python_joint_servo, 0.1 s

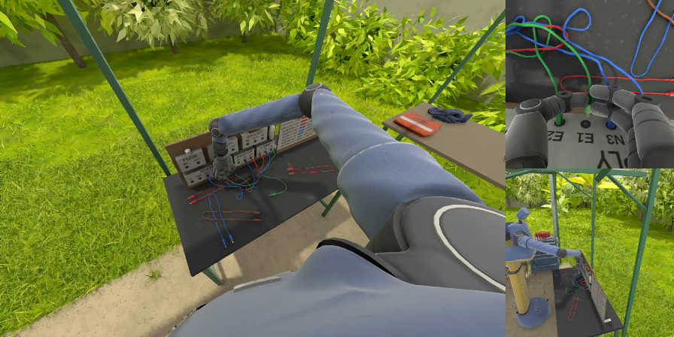R joints 81 29 -107 88 -66 -10 50, 799 -137 89, 5 1 -100, -14 99 0, 2, tips 0 -14 159, 15 9 161, -15 12 161. Torso joints 921. Base. Head -23 49. Camera 131 -37 914, 60 -26 -76, -40 -92 0
arm.servo_j([1.410, 0.504, -1.875, 1.536, -1.148, -0.171, 0.881])
arm.gripper.move(0.002)
arm.move_thumb(0.000, -0.014, 0.159)
arm.move_index(0.015, 0.009, 0.161)
arm.move_middle(-0.015, 0.012, 0.161)
torso.move(0.921)
base.move(0.000, 0.000, 0.000)
head.move(-0.407, 0.851)

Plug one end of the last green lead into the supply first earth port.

arm.gripper.move(0.000)
arm.move_thumb(0.000, 0.005, 0.146)
arm.move_index(0.015, -0.007, 0.150)
arm.move_middle(-0.015, -0.005, 0.151)
